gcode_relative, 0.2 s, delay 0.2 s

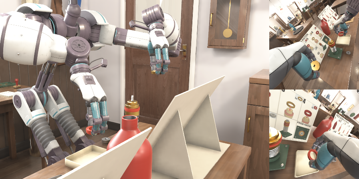R 642 -404 124, 0 -1 -100, 87 -50 0, 45, tips 21 25 153, 34 91 155, 9 91 155. L 659 -33 268, 0 0 -100, -77 64 0, 42, tips 21 -24 153, 30 -86 155, 7 -86 154. Base. Camera 1177 -997 408, -53 82 -20, 84 55 1

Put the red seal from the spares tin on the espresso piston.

T1 G91 G1 X5.5 Y25.5 Z38.8 A0.0 B0.0 C11.0 S30.5
T2 G91 G1 X0.0 Y0.0 Z0.0 A0.0 B0.0 C0.0 S26.9
